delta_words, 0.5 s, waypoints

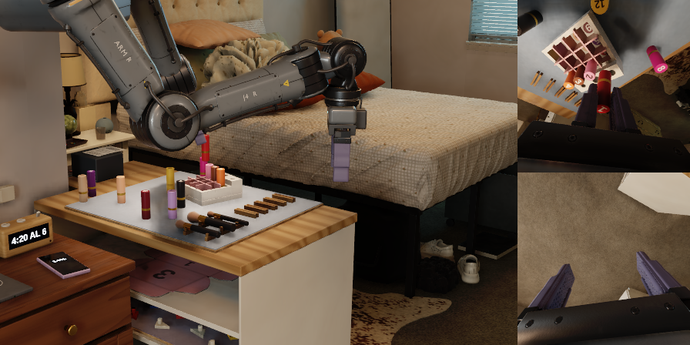R 155 382 1425, 0 100 0, 5 0 100, 94. L -160 496 2156, 34 94 -3, 9 0 100, 22. Base. Camera 1460, 0 27 96, 100 0 0

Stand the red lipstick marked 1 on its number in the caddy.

R right 0 L left 5 down 8 near 7 cw 2 close 8 B500500500
